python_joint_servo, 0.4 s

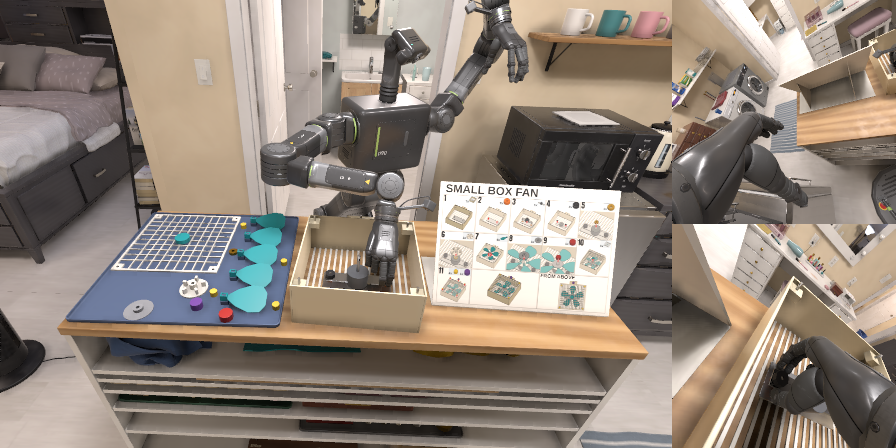R joints 95 51 -94 104 53 -85 88, 549 -274 36, 0 -1 -100, 85 -53 0, 29, tips 15 25 124, 24 69 126, 7 69 125, -10 40 65, -21 39 59. L joints 17 136 47 105 133 -92 43, 262 239 442, 0 0 -100, -100 0 0, 96, tips 15 12 123, 21 -106 124, 4 -106 125, -13 -107 122, -28 -104 102. Torso joints 273. Base. Camera 1128 -680 640, -76 35 -55, 40 92 3
right.servo_j([1.653, 0.886, -1.635, 1.811, 0.924, -1.485, 1.534])
right.gripper.move(0.029)
right.move_thumb(0.015, 0.025, 0.124)
right.move_index(0.024, 0.069, 0.126)
right.move_middle(0.007, 0.069, 0.125)
right.move_ring(-0.010, 0.040, 0.065)
right.move_little(-0.021, 0.039, 0.059)
left.servo_j([0.301, 2.366, 0.822, 1.829, 2.325, -1.603, 0.749])
left.gripper.move(0.096)
left.move_thumb(0.015, 0.012, 0.123)
left.move_index(0.021, -0.106, 0.124)
left.move_middle(0.004, -0.106, 0.125)
left.move_ring(-0.013, -0.107, 0.122)
left.move_little(-0.028, -0.104, 0.102)
torso.move(0.273)
base.move(0.000, 0.000, 0.000)

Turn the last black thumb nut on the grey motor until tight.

right.servo_j([1.665, 1.055, -1.642, 1.781, 1.204, -0.989, 0.654])
right.move_thumb(0.015, 0.026, 0.124)
right.move_middle(0.007, 0.070, 0.125)
right.move_ring(-0.010, 0.041, 0.066)
right.move_little(-0.021, 0.039, 0.060)
left.servo_j([0.301, 2.365, 0.821, 1.828, 2.325, -1.603, 0.748])
